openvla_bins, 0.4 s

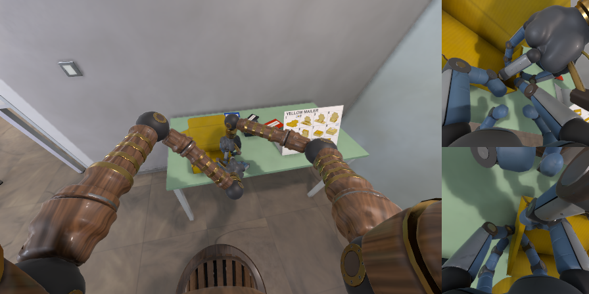R 59 52 986, 0 66 75, -93 -28 25, 6, tips 0 -11 177, 33 2 172, 3 14 174, -31 -4 172. L 67 82 907, 3 -38 93, 1 -93 -38, 23, tips 0 9 183, 34 0 132, 0 -34 132, -34 0 132. Base. Camera 817, 0 -66 -75

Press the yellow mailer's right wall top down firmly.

128 128 128 128 128 128 0 128 128 128 128 128 128 128 128 128 128 128 128 127 132 130 128 128 128 12 128 123 125 128 128 128 128 128 128 128 128 128 128 128 128
